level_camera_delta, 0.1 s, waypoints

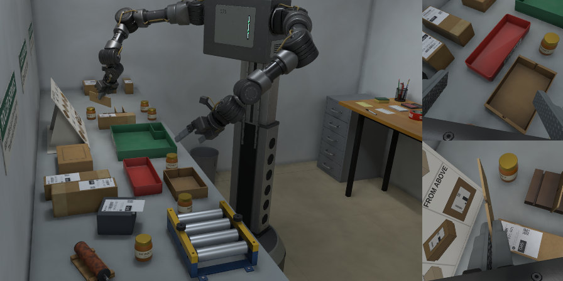R -561 592 2165, -48 78 42, 65 0 76, 2. L -53 527 1407, -65 66 37, 67 27 69, 110. Base. Camera 1570, 1 35 94, 100 -4 0

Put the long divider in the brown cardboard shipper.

R522495434500473500498 L500500499 B501500500
